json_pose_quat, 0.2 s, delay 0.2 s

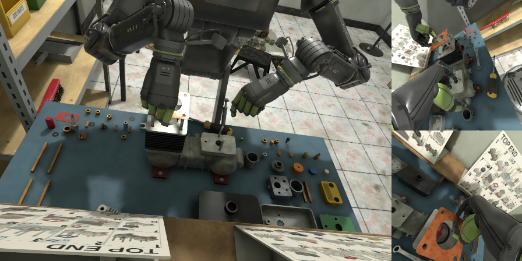R 469 -153 223, -12 -1 -99, 99 -2 -12, 4, tips 18 32 107, 18 59 107, 6 44 66, -10 42 58, -22 41 53. L 370 73 182, 0 0 -100, -31 95 0, 39, tips 15 -10 124, 15 -84 125, 7 -43 74, -10 -40 66, -21 -39 60. Base. Camera 892 -154 662, -66 13 -74, -1 98 18
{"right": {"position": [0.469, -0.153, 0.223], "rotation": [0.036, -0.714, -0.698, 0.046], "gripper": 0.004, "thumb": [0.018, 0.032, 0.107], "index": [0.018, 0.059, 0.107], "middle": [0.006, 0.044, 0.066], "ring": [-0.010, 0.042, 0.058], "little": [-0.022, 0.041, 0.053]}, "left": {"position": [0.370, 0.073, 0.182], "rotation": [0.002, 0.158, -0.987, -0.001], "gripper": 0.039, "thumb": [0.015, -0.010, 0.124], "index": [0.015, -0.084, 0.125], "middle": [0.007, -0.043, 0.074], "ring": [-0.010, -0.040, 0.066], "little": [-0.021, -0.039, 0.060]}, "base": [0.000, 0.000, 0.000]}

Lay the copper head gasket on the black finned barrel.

{"right": {"position": [0.469, -0.153, 0.220], "rotation": [0.038, -0.713, -0.698, 0.045], "gripper": 0.001, "thumb": [0.017, 0.035, 0.104], "index": [0.018, 0.056, 0.107], "ring": [-0.011, 0.042, 0.058], "little": [-0.021, 0.041, 0.053]}, "left": {"thumb": [0.015, -0.009, 0.125], "ring": [-0.010, -0.040, 0.065]}}
